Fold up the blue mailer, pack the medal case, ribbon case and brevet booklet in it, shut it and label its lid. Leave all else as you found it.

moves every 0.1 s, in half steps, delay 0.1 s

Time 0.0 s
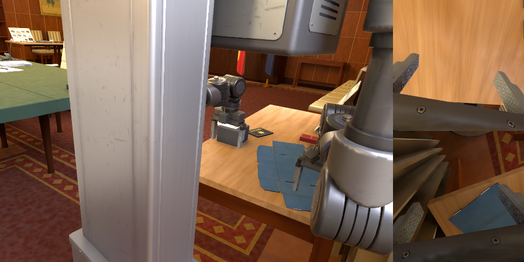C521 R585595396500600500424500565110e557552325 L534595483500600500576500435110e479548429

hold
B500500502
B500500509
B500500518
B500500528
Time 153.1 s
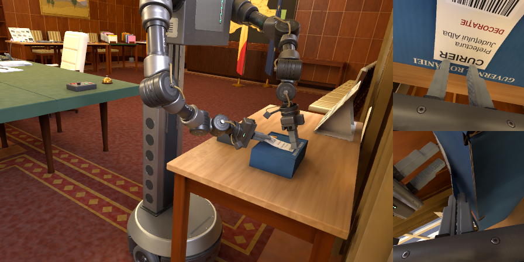C521 R580594497597522508477596515000e472543459 L601596483529594482552500585026e593494543

hold
R500502500
hold
hold
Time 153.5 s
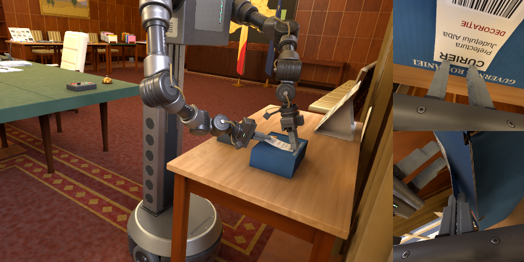C521 R580594497597522508477596515000e472543459 L601596483529594482552500585026e592494543

R500496500500500500513
R500494500
R499492501
R494494503
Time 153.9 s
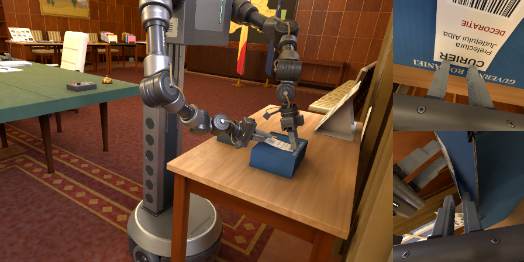C521 R580593497597522508477596515013e472543459 L601596483529594482552500585026e592494543

R475496514
R456504526
R448518532
R455530525
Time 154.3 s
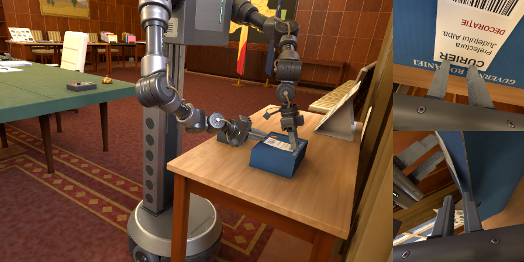C521 R573593501597522508477596515012e467544460 L601596483529594482552500585026e592494543

R474544513
R490552504 L501506501
R496550501 L487506509
L469506520
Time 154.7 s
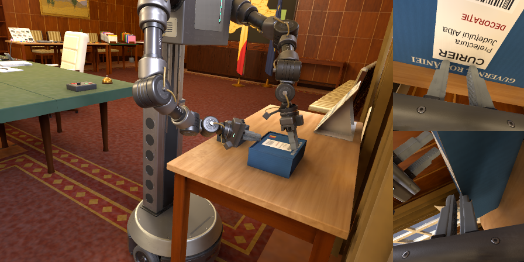C521 R571596502598517507482597514005e466547464 L600596483530594482552500585026e592495544

R496542501501500513500 L459506526501502501500
L458508528
L458506528
L453506529
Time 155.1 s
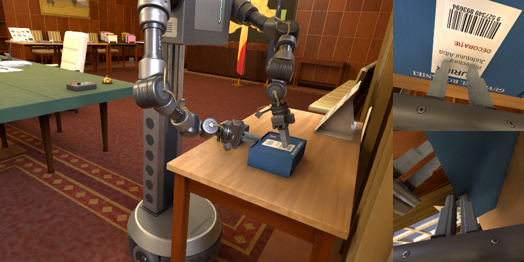C521 R570598502598519507480597514012e466547464 L592596488530594481553500585026e595495545

L452506528
L452506528
L455506528
L458506528
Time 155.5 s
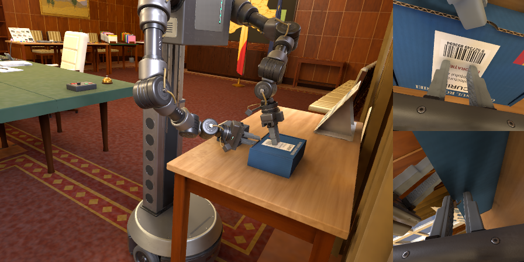C521 R570599502598520507479597514016e466547464 L585596493530594481553500585026e595496546

L471506518
hold
hold
hold
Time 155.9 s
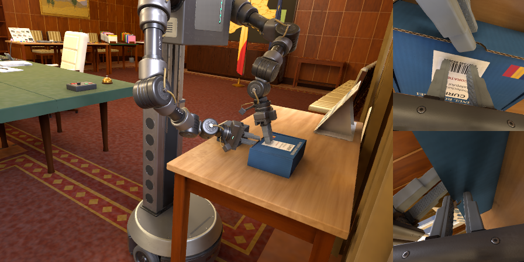C521 R570599502598520507479597515016e466547464 L580597496530594482553500585026e594497546

hold
R499504499500500506540e505494493 L501498499501500501540
R491494502500500506540 L503488500501500501540
R475484512501500504540 L507468507500500500540
R457476518501500501540 L512450522500500500540
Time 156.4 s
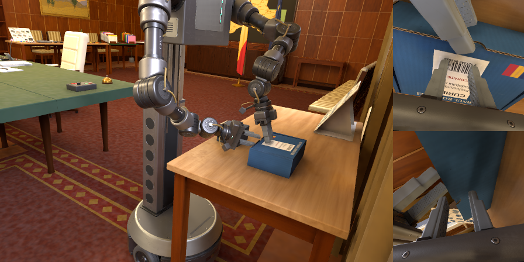C521 R569598503597522507477596515044e465546463 L580595496529594482553500585045e595495546

R438474503 L520440549
R430474477 L530438575
R434474457 L538440590
R434476452e447462454 L540440591e564436550
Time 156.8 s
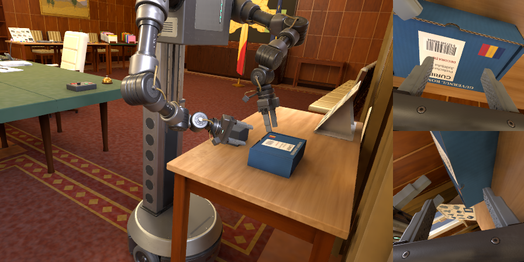C521 R556593500597523507476596515070e455542457 L585583509529594482553500585070e607487554

R434476452e448458455 L540442591e556430546
R431474452e447456456 L538440592e553428549
R430474450 L537440594e547422552
R436476456 L534444588e542422549
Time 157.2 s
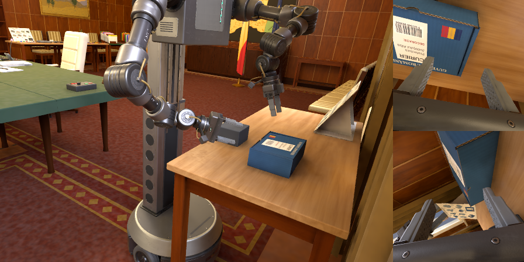C521 R543588491597523507476596515070e444534449 L592571526529594481553500585070e617474563

R457484471 L524462559e527448535
R482494486 L511484527
hold
hold
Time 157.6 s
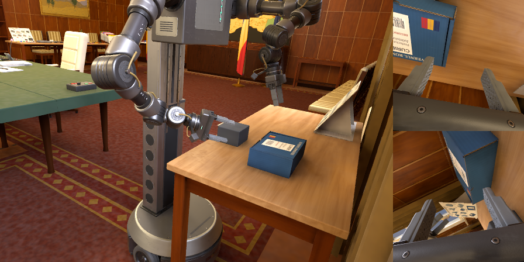C521 R538586487597523507477596515070e440530446 L595566534529594482553500585070e621467568

L500502500
R499500501
hold
R497500503
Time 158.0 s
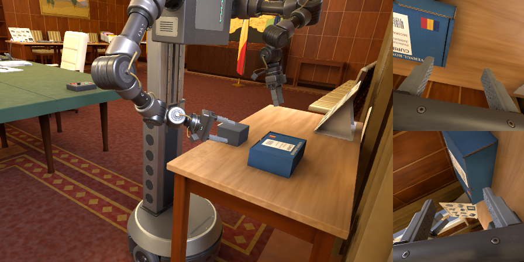C521 R538586487597522507477596515070e440530446 L595566534529594482553500585070e621467568

hold
hold
hold
hold
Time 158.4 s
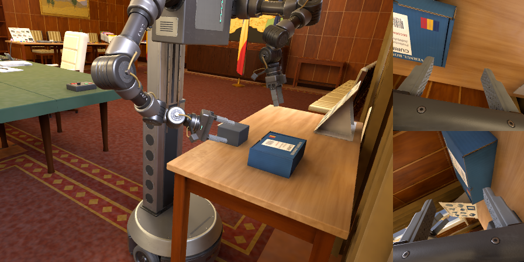C521 R538586487597522507477596515070e440530446 L595566534529594482553500585070e621467568

hold
hold
hold
hold
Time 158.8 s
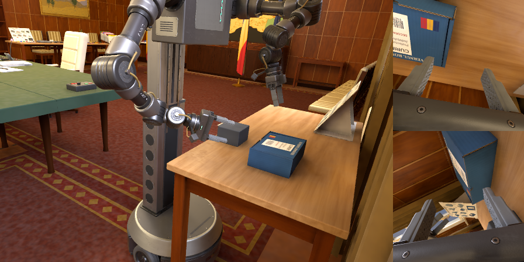C521 R538586487597522507477596515070e440530446 L595566534529594482553500585070e621467568

hold
hold
hold
hold
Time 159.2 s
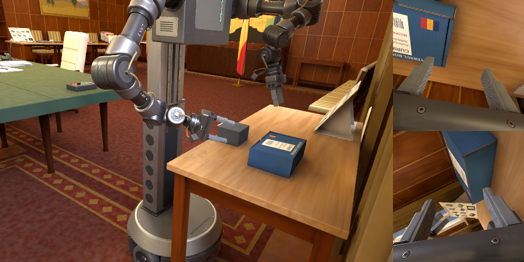C521 R538586487597522507477596515070e440530446 L595566534529594482553500585070e621467568

done
